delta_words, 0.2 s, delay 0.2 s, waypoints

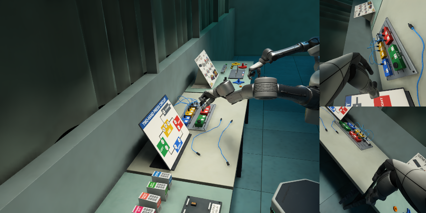R 726 745 2144, -1 100 0, -100 -1 5, 13, tips 16 30 122, 18 71 124, 7 47 80, -11 44 71. L 210 717 1605, -68 73 -5, 11 3 -99, 12, tips 16 -31 123, 18 -71 124, 7 -47 80, -11 -43 71. Base. Camera 899, -3 40 92, 100 8 0

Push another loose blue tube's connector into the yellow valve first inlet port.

R left 1 up 1 near 1 ccw 1 close 1t500500500i500501500m500500500r500501498 L tipaway 0 close 1t500500500i500500500m500500500r500500500 B525591623
